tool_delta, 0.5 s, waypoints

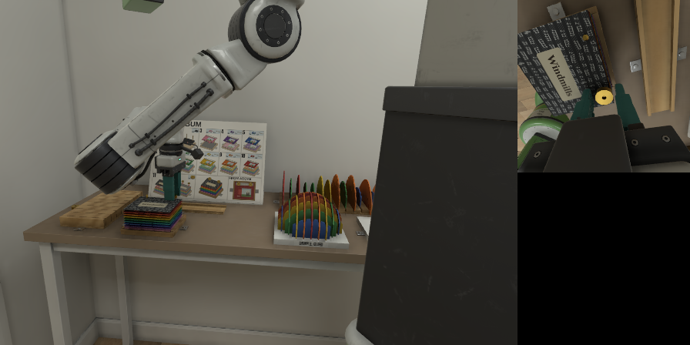R -247 310 903, 0 100 0, 16 0 99, 34. Base. Camera 372, 1 25 97, 100 -4 0

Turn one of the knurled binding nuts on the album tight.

R500500499500500509481 B500500500
